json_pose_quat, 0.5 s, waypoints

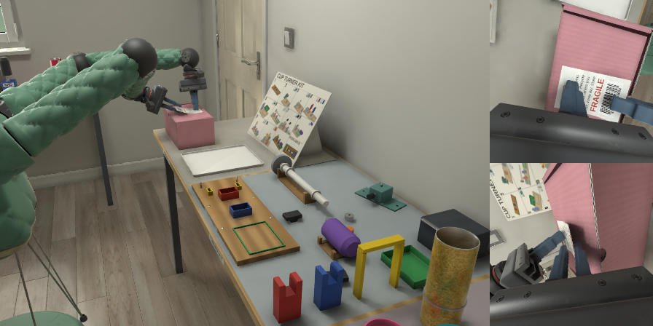R 734 400 143, 88 1 -47, -47 -1 -88, 12. L 813 397 134, 0 -29 -96, -100 -1 0, 0. Base. Camera 398 -1324 643, 32 86 -40, 94 -35 -2
{"right": {"position": [0.734, 0.400, 0.143], "rotation": [0.364, -0.612, 0.602, -0.362], "gripper": 0.012}, "left": {"position": [0.813, 0.397, 0.134], "rotation": [0.103, 0.703, -0.696, 0.105], "gripper": 0.000}, "base": [0.000, 0.000, 0.000]}

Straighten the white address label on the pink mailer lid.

{"right": {"position": [0.706, 0.399, 0.158], "rotation": [0.364, -0.611, 0.603, -0.362]}, "left": {"position": [0.813, 0.397, 0.126], "rotation": [0.104, 0.703, -0.696, 0.103]}}
